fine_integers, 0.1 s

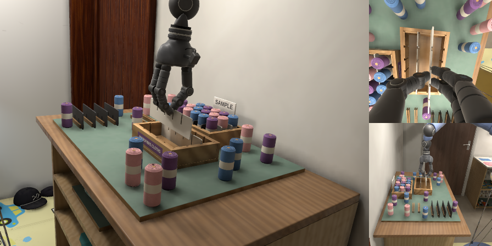R 685 -116 144, -7 2 -100, -95 -30 6, 0, tips 0 -11 176, 15 9 178, -15 9 178. Base. Camera 479 -918 339, 29 92 -28, 96 -28 8
68496,-11644,14439,25124,-18421,-1007,0,0,-1058,17615,1517,872,17789,-1517,916,17767,0,0,0

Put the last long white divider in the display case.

68470,-11581,14265,24969,-18643,-1033,18,0,732,16703,1517,-805,17005,-1517,-566,17089,3,3,6
